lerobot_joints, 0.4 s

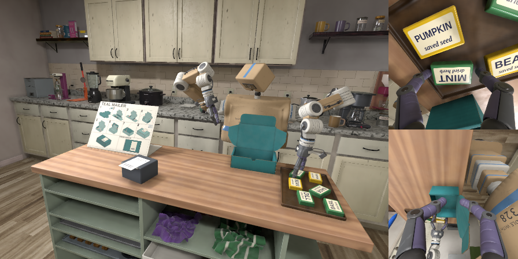R joints 139 42 -92 108 -84 48 -13, 334 -196 206, 0 34 -94, -100 0 0, 25, tips 0 -21 146, 0 21 146. L joints 125 25 -123 94 -66 30 -47, 430 230 21, -3 -7 -100, 91 -40 0, 89, tips 0 53 146, 0 -52 147. Torso joints 388. Base. Camera 1430 27 468, -92 -29 -27, -31 95 3
{"right_j1.pos": 138.9, "right_j2.pos": 41.5, "right_j3.pos": -92.2, "right_j4.pos": 108.1, "right_j5.pos": -83.7, "right_j6.pos": 47.8, "right_j7.pos": -13.3, "right_grip.pos": 20, "right_thumb_x.pos": 0.0, "right_thumb_y.pos": -21.4, "right_thumb_z.pos": 145.8, "right_index_x.pos": 0.0, "right_index_y.pos": 20.5, "right_index_z.pos": 146.2, "left_j1.pos": 125.0, "left_j2.pos": 25.3, "left_j3.pos": -123.3, "left_j4.pos": 94.2, "left_j5.pos": -65.8, "left_j6.pos": 30.1, "left_j7.pos": -46.7, "left_grip.pos": 70, "left_thumb_x.pos": 0.0, "left_thumb_y.pos": 53.1, "left_thumb_z.pos": 146.2, "left_index_x.pos": 0.0, "left_index_y.pos": -52.4, "left_index_z.pos": 146.6, "t1.pos": 387.7, "forward.pos": 0.0, "left.pos": 0.0, "turn_left.pos": 0.0}

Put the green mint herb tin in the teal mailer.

{"right_j1.pos": 138.9, "right_j2.pos": 41.5, "right_j3.pos": -92.2, "right_j4.pos": 108.1, "right_j5.pos": -83.7, "right_j6.pos": 47.8, "right_j7.pos": -13.3, "right_grip.pos": 20, "right_thumb_x.pos": 0.0, "right_thumb_y.pos": -22.0, "right_thumb_z.pos": 146.3, "right_index_x.pos": 0.0, "right_index_y.pos": 20.8, "right_index_z.pos": 145.9, "left_j1.pos": 125.0, "left_j2.pos": 25.4, "left_j3.pos": -123.2, "left_j4.pos": 94.3, "left_j5.pos": -65.8, "left_j6.pos": 30.0, "left_j7.pos": -46.7, "left_grip.pos": 61, "left_thumb_x.pos": 0.0, "left_thumb_y.pos": 46.1, "left_thumb_z.pos": 146.2, "left_index_x.pos": 0.0, "left_index_y.pos": -47.4, "left_index_z.pos": 146.5, "t1.pos": 387.8, "forward.pos": 0.0, "left.pos": -0.1, "turn_left.pos": 0.0}
